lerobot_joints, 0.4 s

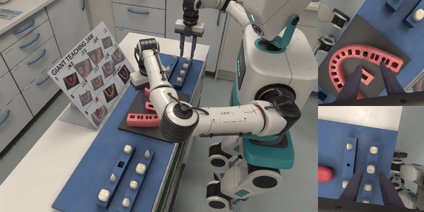R joints 93 65 -73 124 102 -105 -22, 359 -273 116, 1 0 -100, -99 13 -1, 41. L joints 101 28 -89 94 101 -95 16, 465 102 108, 0 -1 -100, 77 64 0, 46. Torso joints 353. Base. Camera 298 786 799, 13 -70 -70, -98 -19 0
{"right_j1.pos": 92.8, "right_j2.pos": 64.9, "right_j3.pos": -72.8, "right_j4.pos": 123.6, "right_j5.pos": 101.9, "right_j6.pos": -105.5, "right_j7.pos": -22.1, "right_grip.pos": 32, "left_j1.pos": 101.4, "left_j2.pos": 28.2, "left_j3.pos": -88.9, "left_j4.pos": 94.0, "left_j5.pos": 100.6, "left_j6.pos": -95.1, "left_j7.pos": 16.1, "left_grip.pos": 36, "t1.pos": 352.6, "forward.pos": 0.0, "left.pos": 0.0, "turn_left.pos": 0.0}

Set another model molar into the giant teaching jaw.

{"right_j1.pos": 92.8, "right_j2.pos": 64.9, "right_j3.pos": -72.8, "right_j4.pos": 123.6, "right_j5.pos": 101.8, "right_j6.pos": -105.5, "right_j7.pos": -22.0, "right_grip.pos": 32, "left_j1.pos": 99.6, "left_j2.pos": 48.9, "left_j3.pos": -86.3, "left_j4.pos": 102.5, "left_j5.pos": 99.0, "left_j6.pos": -99.2, "left_j7.pos": -19.6, "left_grip.pos": 36, "t1.pos": 352.7, "forward.pos": -0.1, "left.pos": -0.1, "turn_left.pos": 0.0}
